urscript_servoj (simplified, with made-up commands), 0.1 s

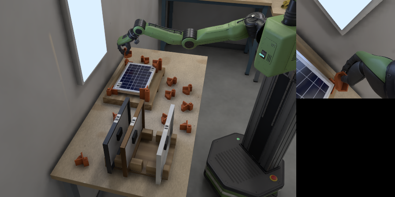R joints 60 36 44 -72 3, 637 -587 160, -14 -22 -96, 83 -56 1, 3, tips 15 36 124, 24 54 125, 7 53 125, -10 43 56. Torso joints 642. Base. Camera 1054 780 972, -30 -71 -64, -92 39 0
servoj([1.0393, 0.6209, 0.7757, -1.2598, 0.0561])
rq_move(248)
set_thumb([0.015, 0.036, 0.124])
set_index([0.024, 0.054, 0.125])
set_middle([0.007, 0.053, 0.125])
set_ring([-0.010, 0.043, 0.056])
set_torso([0.642])
set_base([0.000, 0.000, 0.0000])

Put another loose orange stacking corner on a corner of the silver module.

servoj([1.0352, 0.6234, 0.7703, -1.2514, 0.0573])
rq_move(255)
set_thumb([0.016, 0.049, 0.120])
set_index([0.022, 0.047, 0.123])
set_middle([0.006, 0.046, 0.121])
set_ring([-0.010, 0.042, 0.056])
set_base([0.000, 0.000, 0.0005])
